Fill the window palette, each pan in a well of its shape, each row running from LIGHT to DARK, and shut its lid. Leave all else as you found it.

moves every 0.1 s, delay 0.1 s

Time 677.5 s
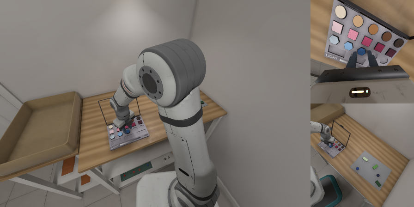C544 R457645347500600500559500581032e505525297

R545486521500496500500
R550493524500495500500
R551497524501494500500
R551499524501493499500
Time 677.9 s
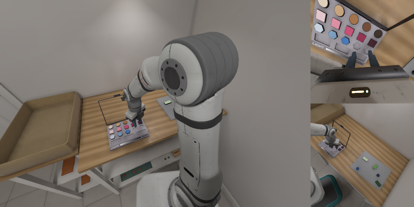C544 R473639355499600500555501584036e514522295

R551500524500493499500
R552500525500493499500
R552500525501493499500
R552500524501493499500
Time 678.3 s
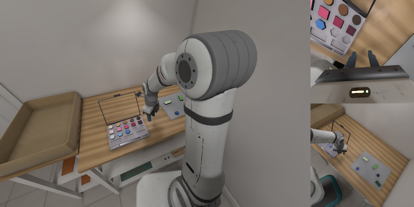C544 R494639365499600499546501589036e520522297

R551500524500493499500
R551500525500493499500
R551502525501494499500
R549505523501495499500
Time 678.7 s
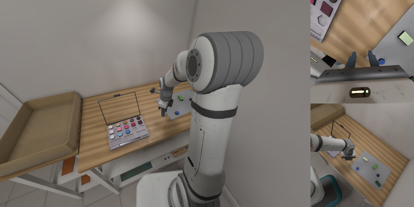C544 R515638374499600499537501593036e526523302

R544508521500496499500
R535512517500497499500
R525514512
R514513506
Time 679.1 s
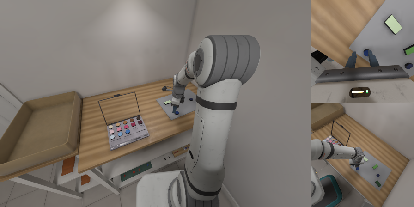C544 R532641382500600500532501595036e531526309

R507510503
R502506501
hold
hold
